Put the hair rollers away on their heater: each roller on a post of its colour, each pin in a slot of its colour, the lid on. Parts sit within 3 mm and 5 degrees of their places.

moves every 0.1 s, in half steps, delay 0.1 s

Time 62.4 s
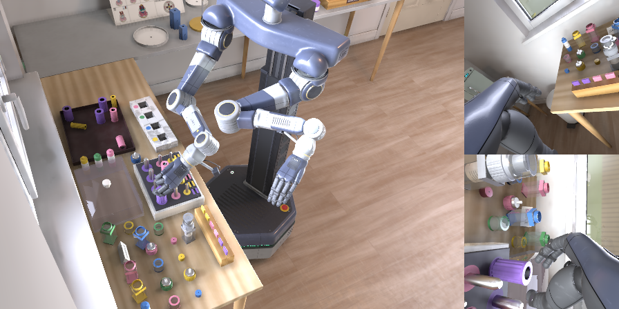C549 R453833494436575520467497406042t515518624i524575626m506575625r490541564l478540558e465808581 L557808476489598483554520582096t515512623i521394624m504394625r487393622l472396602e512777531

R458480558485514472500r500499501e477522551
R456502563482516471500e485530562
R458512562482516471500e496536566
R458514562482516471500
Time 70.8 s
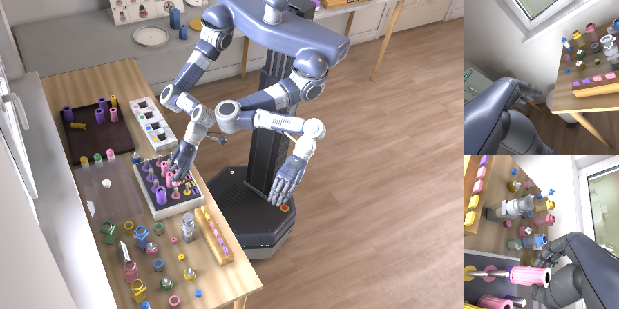C549 R467823500453588504492500400024t514527624i524566625m506567625r490543556l478542551e458808587 L557808476489598483554520582096t515512623i521394624m504394625r487393622l472396602e512777531

R500500502
Rt502513497
hold
hold
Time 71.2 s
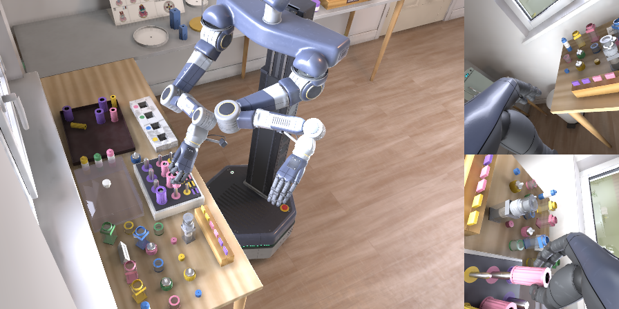C549 R467824500453588503493500400024t514527624i524566625m506567625r490543556l478542551e459809587 L557808476489598483554520582096t515512623i521394624m504394625r487393622l472396602e512777531

R498498502
hold
hold
R501498504
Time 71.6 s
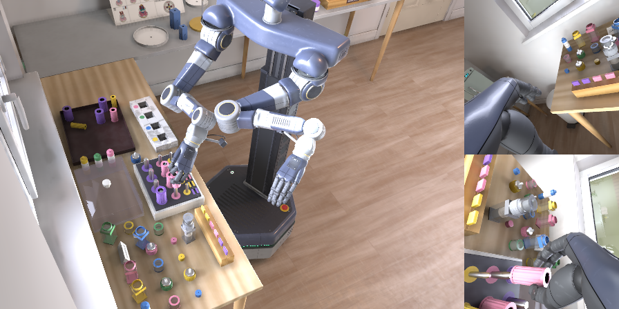C549 R467824500453588503493500400024t514527624i524566625m506567625r490543556l478542551e459809588 L557808476489598483554520582096t515512623i521394624m504394625r487393622l472396602e512777531

hold
hold
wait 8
L513498481
L527498457
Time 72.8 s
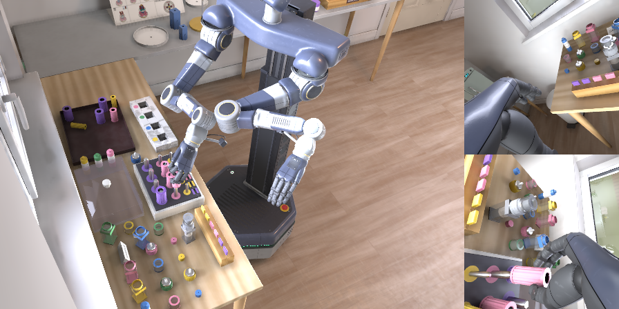C549 R467824500453588503493500400024t514527624i524566625m506567625r490543556l478542551e459809588 L557808476489598483554520582096t515512623i521394624m504394625r487393622l472396602e512777531

L539500434e533496433
L545500423e542494427
L548498418e546492429
L548498418e553490432
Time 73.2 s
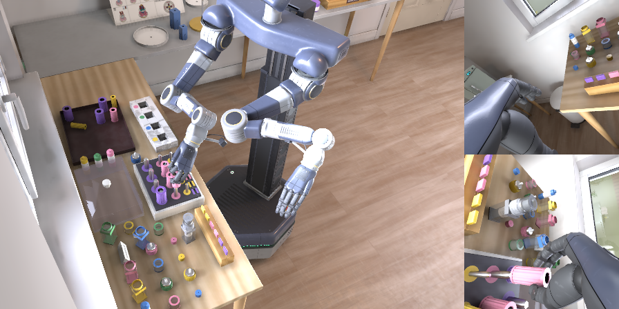C549 R467824500453588503493499400024t514527624i524566625m506567625r490543556l478542551e459809588 L564808463489598484554520582096t515512623i521394624m504394625r487393622l472396602e519776518

L547498420e552490440
R500498502 L545496425e548490449
L536496439e542492460
L526498455e532494472
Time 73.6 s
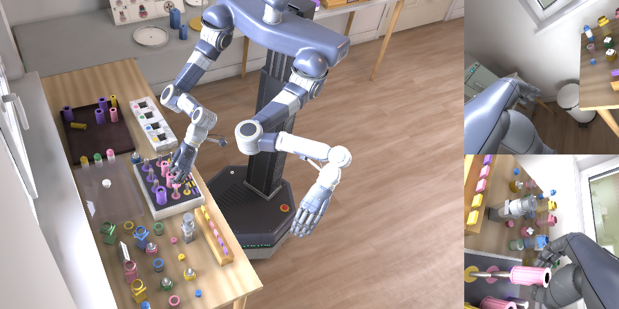C549 R467824500453588503493499400024t514527624i524566625m506567625r490543556l478542551e459809588 L574808445489598484554519582096t515512623i521394624m504394625r487393622l472396602e531774504

L512498477
hold
hold
hold
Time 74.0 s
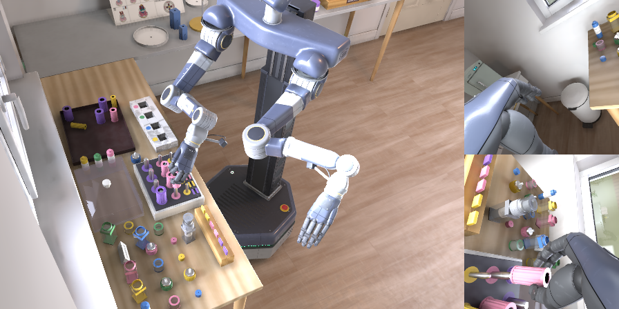C549 R467824500453588503493500400024t514527624i524566625m506567625r490543556l478542551e459809588 L578808438489598484554520582096t515512623i521394624m504394625r487393622l472396602e535773500

hold
Rt501514496i500494499 L500498502
R500504502501500504500
R501512504502500510500
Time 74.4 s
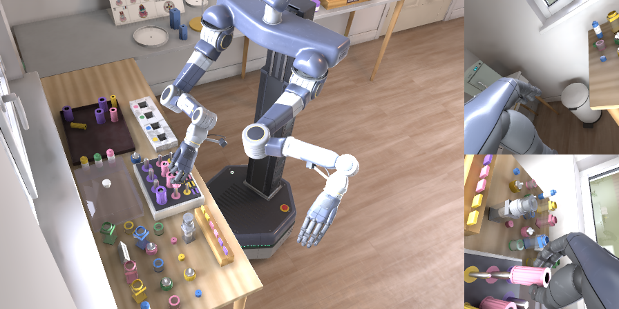C549 R467824500452588503493500400024t514527624i524566625m506567625r490543556l478542551e459809588 L578808438489598483554520582096t515512623i521394624m504394625r487393622l472396602e535773500

R503518504500500512500
R503520504500500510500
R501524504
R498528502e499504508
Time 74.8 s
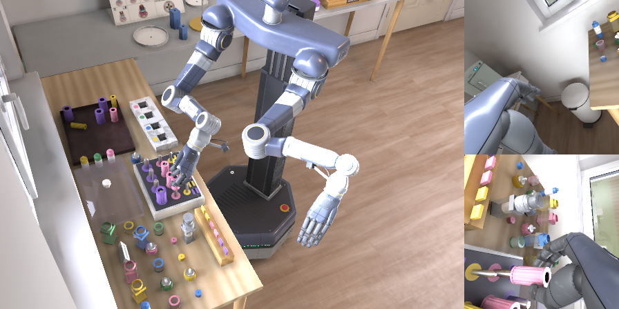C549 R467828500446584504493500400024t514528624i524566626m506567625r490543556l478542551e460810588 L578808438489598483554520582096t515512623i521394624m504394625r487393622l472396602e535773500

R498534502
R500542502
R501544504
R499536504
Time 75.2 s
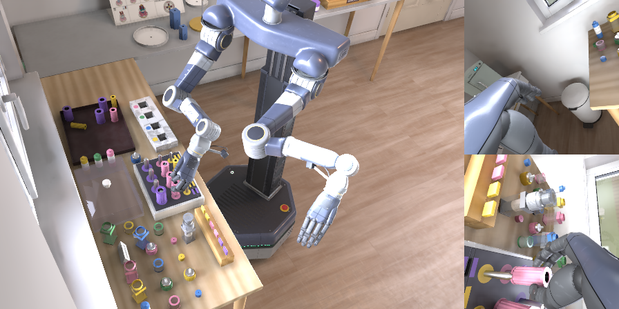C549 R467837500446584504493500400024t514528624i524566626m506567625r490543556l478542551e460812590 L578808438489598483554520582096t515512623i521394624m504394625r487393622l472396602e535773500

R500524502
hold
R500500502
Rt501515496i498493498m500492497
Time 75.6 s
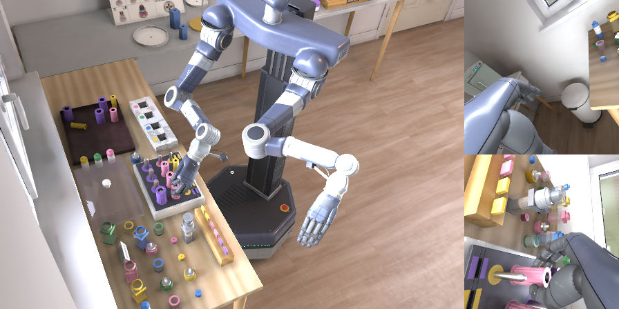C549 R467841500446584504493500400024t514527624i524566626m506567625r490543556l478542551e462814592 L578808438489598483554520582096t515512623i521394624m504394625r487393622l472396602e535773500

Rt501513496i498494498m500493497
Rt501507499i499497500m500496499
Rt501500500i501500500m500500501
Rt500499500i501502500m500502500
Rt500498500i501503500m500503500
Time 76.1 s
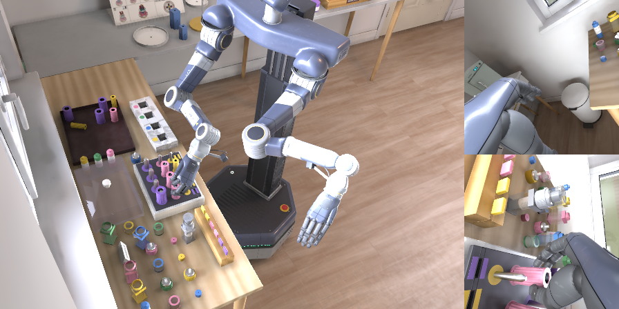C549 R467841500446584504493500400026t514526624i524566626m506567625r490543556l478542551e462814592 L578808438489598483554520582096t515512623i521394624m504394625r487393622l472396602e535773500

Rt500497500i500504500m500504500
Rt500497500
Ri500504500r500499501l500499501
Ri500502500r500499502
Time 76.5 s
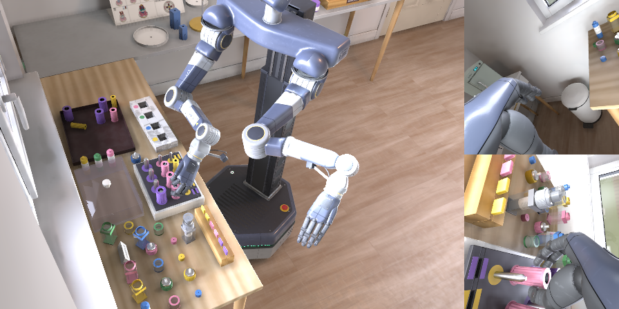C549 R467841500446584504493500400033t514523624i525570626m506571626r490543556l478542551e462814592 L578808438489598483554520582096t515512623i521394624m504394625r487393622l472396602e535773500

Rt501499500i499501500r500498506l501498505
Rm501500500r500499504l501499504
R499482504r500497504l501499506
R499454504r500498503
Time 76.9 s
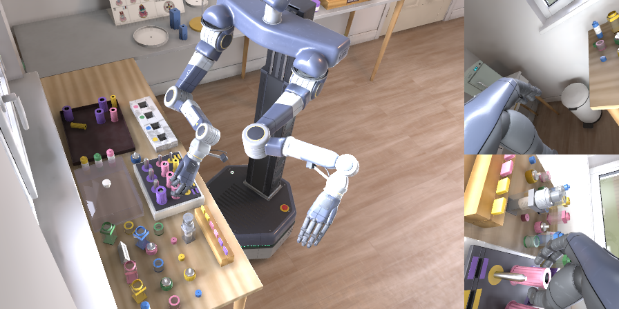C549 R467841500446584504493500400035t515522624i524572626m506571626r490541561l479540555e462814592 L578808438489598483554520582096t515512623i521394624m504394625r487393622l472396602e535773500

R488430514500502498500t500493500i500506500m500507500r500499503l500499504
R473418533497506496500l500500502e476482500
R453434553497510492500r500500502l500500501
R438468572496512491500t500498500r500501501
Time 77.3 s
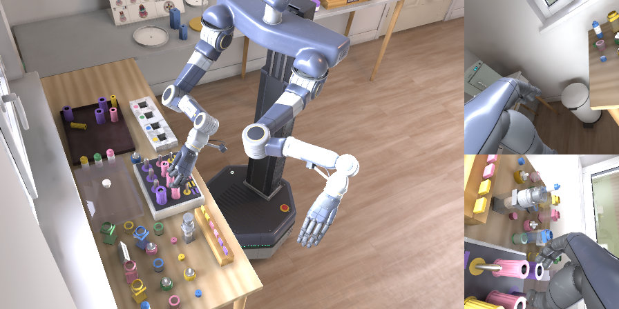C549 R464828503447585504491499400045t515517624i524576626m506577626r490539564l479539559e458811592 L578808438489598483554520582096t515512623i521394624m504394625r487393622l472396602e535773500

R429496582496514489500r500501501
R426508585496514489500r500501501
R426514585496514489500e511532585
R427516582496514489500e519528582
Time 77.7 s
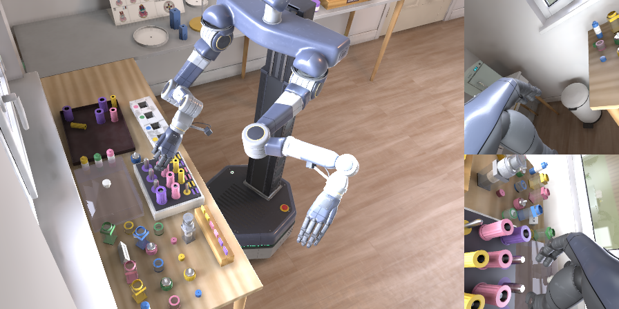C549 R450825519455589506481497402048t515515624i524578626m506578626r490540565l478539560e457817607 L578808438489598483554520582096t515512623i521394624m504394625r487393622l472396602e535773500

R427516582496514489500
R428516584496514489500
R428516584496514489500
R427516582496514489500
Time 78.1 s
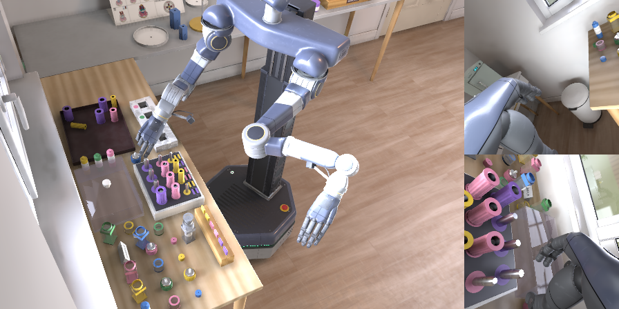C549 R434829537464593507471495404048t515515624i524578626m506578626r490540566l479539560e464824624 L578808438489598483554520582096t515512623i521394624m504394625r487393622l472396602e535773500

R427516582496512489500
R428516584496512489500e520506533
R428516584496514489500
R428514584496514489500
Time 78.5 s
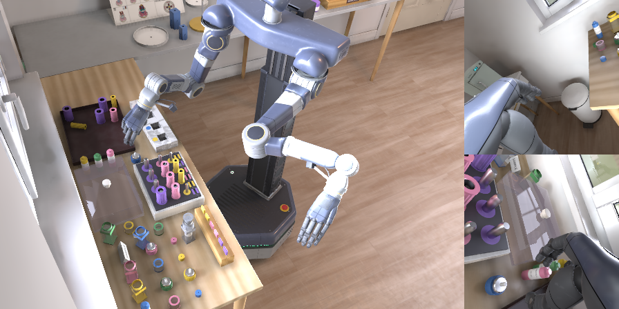C549 R419833555473596506461495408048t515515624i524578626m506578626r490540566l479539560e472827633 L578808438489598483554520582096t515512623i521394624m504394625r487393622l472396602e535773500

R427516582496514489500
R427516582496514489500
R428516584496514489500
R428514584496514489500e474484527
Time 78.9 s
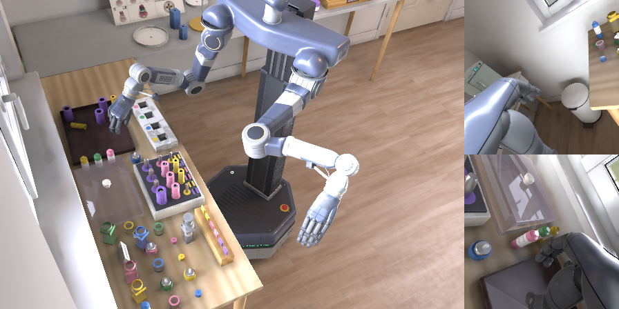C549 R403837573483598505451496413048t515515624i524578626m506578626r490540566l479539560e473826637 L578808438489598483554520582096t515512623i521394624m504394625r487393622l472396602e535773500

R428514584496514489500e468480528
R428516584496514489500e466480524
R429516582496514491500e463478523
R429514582496514491500e462472523
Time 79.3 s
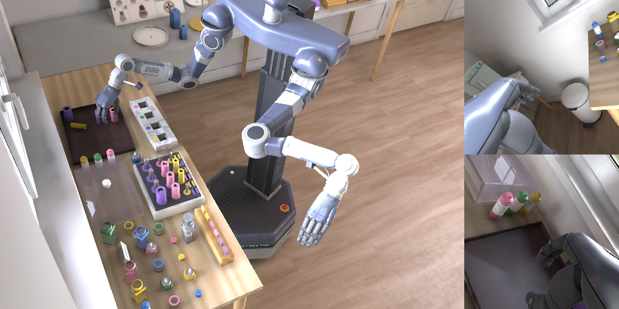C549 R387840591492600503442498418048t515515624i524578626m506578626r490540566l479539560e466822643 L578808438489598483554520582096t515512623i521394624m504394625r487393622l472396602e535773500

R436512575496512491500
R450510560497510492500
R470506538497506496500
R489502516
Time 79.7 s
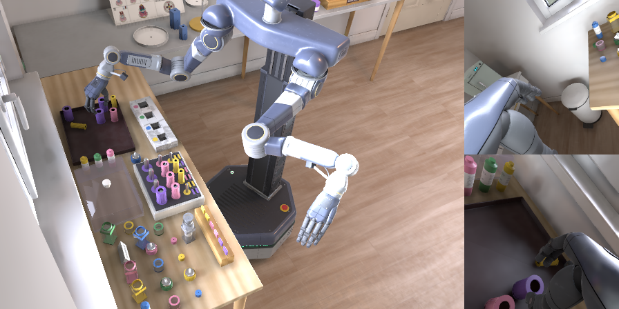C549 R373843607500600500435500424048t515515624i524578626m506578626r490540566l479539560e459817647 L577808438489598483554520582096t515512623i521394624m504394625r487393622l472396602e535773500

hold
hold
hold
hold
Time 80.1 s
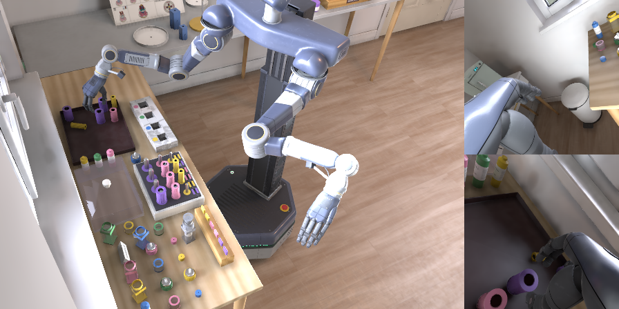C549 R372844609500600500434500425048t515515624i524578626m506578626r490540566l479539560e458816647 L578808438489598483554520582096t515512623i521394624m504394625r487393622l472396602e535773500

hold
R504498499
hold
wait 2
R502522500
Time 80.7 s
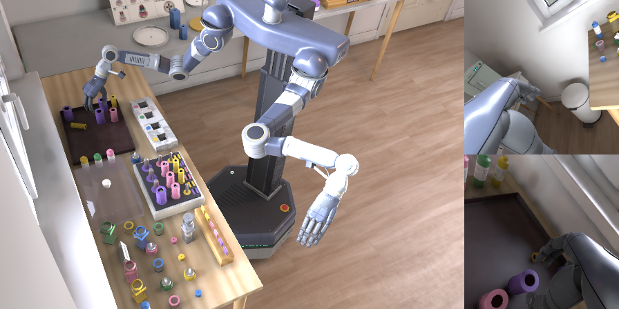C549 R372844609500600500434500424048t515515624i524578626m506578626r490540566l479539560e458816647 L578808438489598483554520582096t515512623i521394624m504394625r487393622l472396602e535773500

R502542500
R502548502
R502542502
R502524502
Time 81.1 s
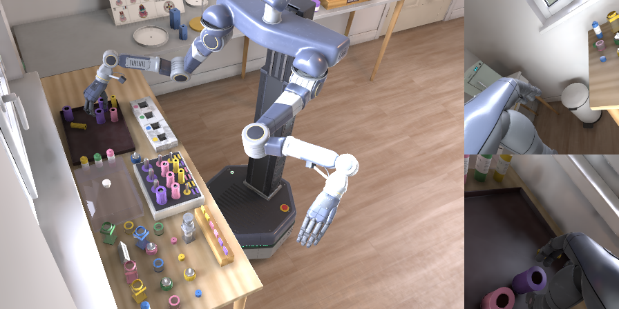C549 R372851609500600500434500424048t515515624i524578626m506578626r490540566l479539560e460818646 L578808438489598483554520582096t515512623i521394624m504394625r487393622l472396602e535773500

hold
hold
Rt500504500i500495500m500495500
Rt500512500i500488500m500487500
Rt500512500
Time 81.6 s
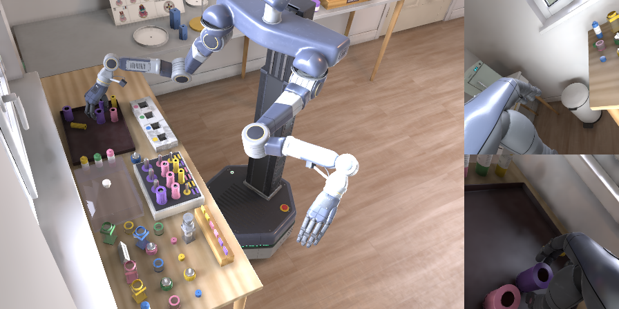C549 R372854609500600500434500424047t515516624i524577626m506577626r490540566l479539560e461818646 L578808438489598483554520582096t515512623i521394624m504394625r487393622l472396602e535773500

Rt500505499i500497499m500498499
Rt501511497i499496498m500497497r500500498l500500498
Rt502518495i499493497m499493496r500500497l501500497
R502494500t502518496i499491498m499491497
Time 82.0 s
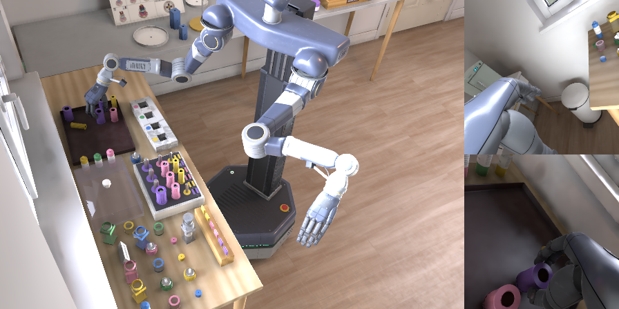C549 R372854609500600500434500424033t515523624i524570625m506571625r490540565l478539559e461818646 L578808438489598483554520582096t515512623i521394624m504394625r487393622l472396602e535773500

R502470498t501518496i499490498m500490497r500500497l501501497
R507446493r500500497
R525436471500498500500l500500498
R545440447500496498500r500500497l500500498e502502498
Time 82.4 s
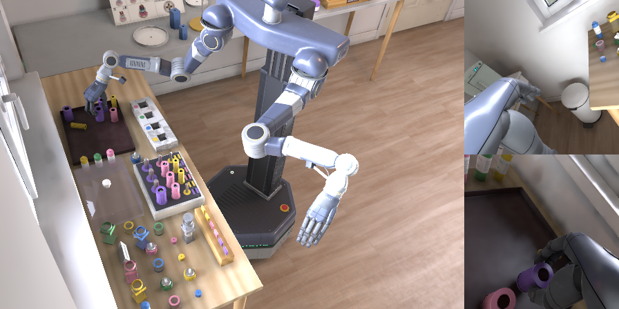C549 R372849608500600500434500425031t515524624i524569625m506570625r490540561l479540555e460818646 L577808438489598483554520582096t515512623i521394624m504394625r487393622l472396602e535773500

R558456428500494498500e507508493
R561470422500494500500t502519495r500501497l500501498
R565474419500494500500
R565474421500492500500
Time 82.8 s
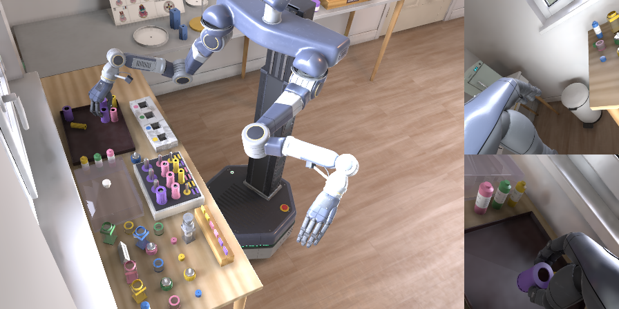C549 R383839594500600500437500422031t515524624i524569625m507570625r491540558l479540553e461820644 L578808438489598483554520582096t515512623i521394624m504394625r487393622l472396602e535773500

R563476422500492500500r499501499l500501498
R563476420500494498500
R565474419500494498500
R565474421500494500500r500501499e488496480
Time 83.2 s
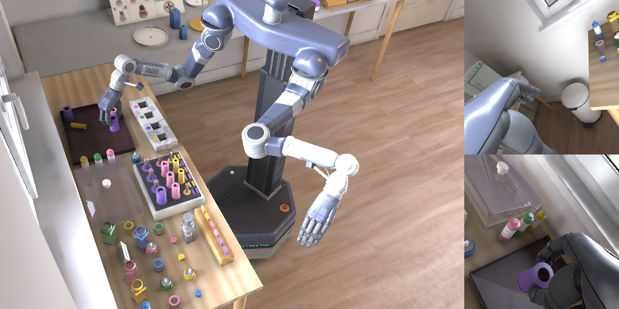C549 R397833576500600500441500419031t515524624i524569625m507570625r490541557l478542551e463822639 L578808438489598483554520582096t515512623i521394624m504394625r487393622l472396602e535773500

R563476422498492500500e484494479
R563476422498492500500e479492471
R563474422500494500500e474488466
R563474420500494500500
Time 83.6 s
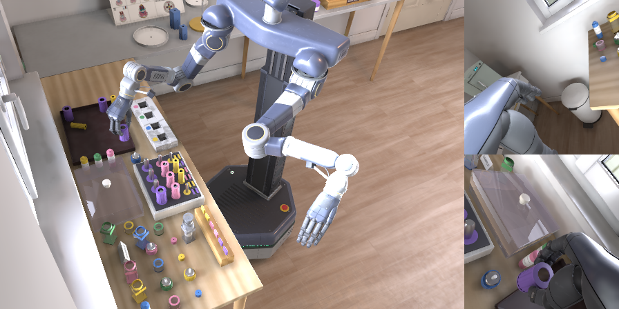C549 R411828558500600500446500416031t515524624i524569625m507570625r490542556l478542551e460821633 L578808438489598483554520582096t515512623i521394624m504394625r487393622l472396602e535773500

R565476419500492500500
R565476421498492498500
R563474422498494500500
R563476422500494500500
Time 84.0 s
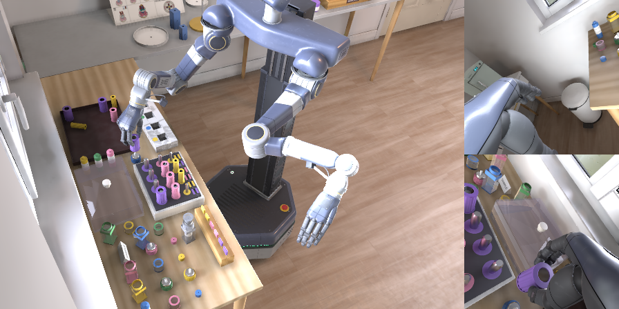C549 R425823540501600500450500413031t515524624i524569625m507570625r490542556l478542551e454817624 L578808438489598483554520582096t515512623i521394624m504394625r487393622l472396602e535773500

R563480422500494500500e475470440
R558490427498494500500e484474444
R540514452
R520534478500498498500
